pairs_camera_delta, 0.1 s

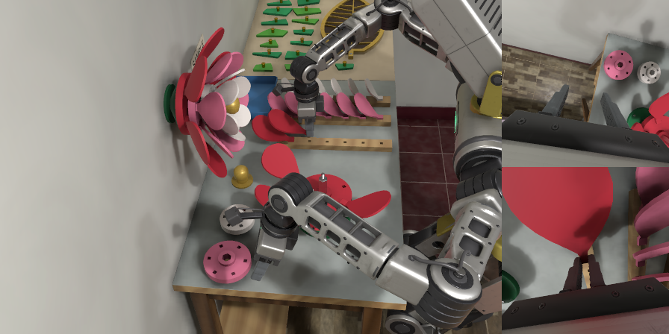R 172 -108 1576, 15 72 68, 13 -69 71, 13. L 18 185 1073, -24 66 71, 16 -69 70, 60. Base. Camera 1086, -10 -72 -69

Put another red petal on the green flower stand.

R: position x=-3 y=-15 z=-18 rotation rx=-1.1 ry=-8.5 rz=-8.2 grip=-4 | L: position x=+0 y=+0 z=+0 | base forward=+0 left=+0 turn_left=+0.0
